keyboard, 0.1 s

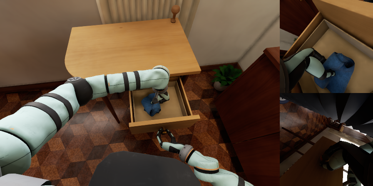R 93 596 135, -11 44 89, -99 0 -12, 13, tips 12 27 104, 17 55 105, 3 49 105. L 67 602 282, -46 88 -6, -88 -47 -10, 9, tips 14 -18 105, 18 -40 105, 3 -39 106. Base. Camera 650, -2 87 49, 100 3 0

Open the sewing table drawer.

R> x13 L> d2 f5 x9
